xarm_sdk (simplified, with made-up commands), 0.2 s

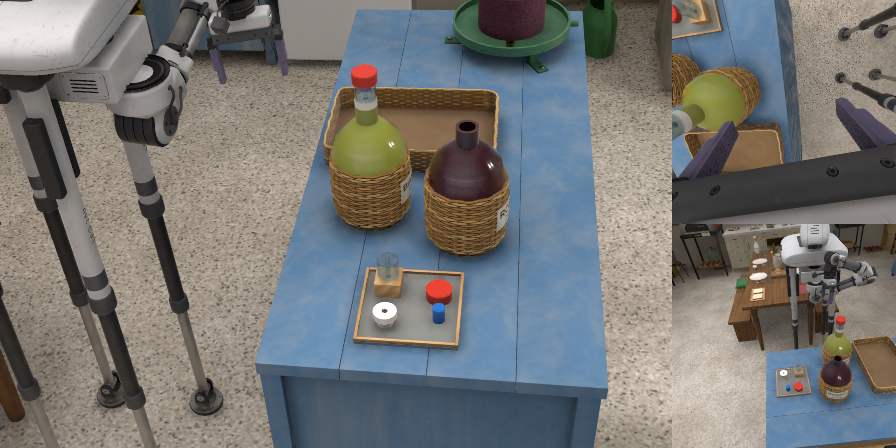R 466 29 1211, 12 -10 -99, -98 -15 -11, 110. Base. Camera 999 -1479 2167, -20 74 -65, 98 19 -7
arm.set_servo_cartesian([465.5, 28.8, 1210.9, -173.8, -6.7, -81.9])
arm.set_gripper_position(850)
base.move(0.0, 0.0, 0.0)

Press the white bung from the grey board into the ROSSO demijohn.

arm.set_servo_cartesian([465.7, 28.8, 1210.8, -173.8, -6.6, -81.9])
